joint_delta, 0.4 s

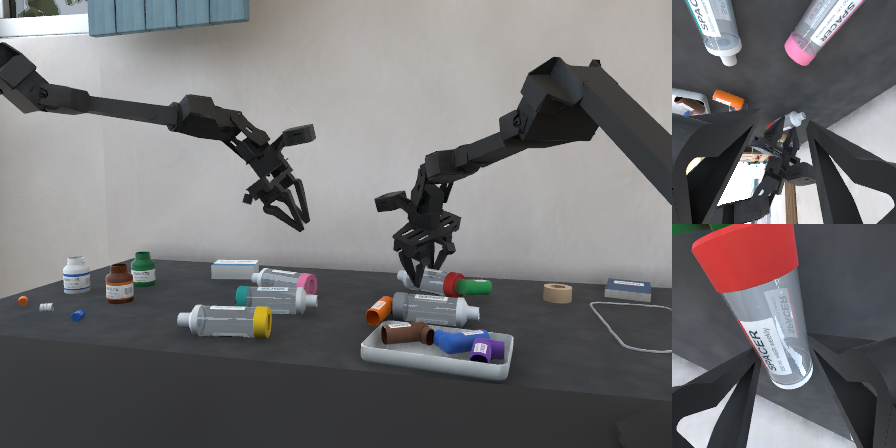R joints 29 52 51 -5 57 -28, 622 -171 842, 34 11 -94, -82 52 -23, 42. L joints 35 44 51 26 57 -63, 547 36 947, 19 -57 -80, 98 6 18, 44. Camera -369 -242 1060, 97 23 -12, 23 -97 1

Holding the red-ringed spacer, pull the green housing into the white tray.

R520469471557595210490 L497500506502498496500
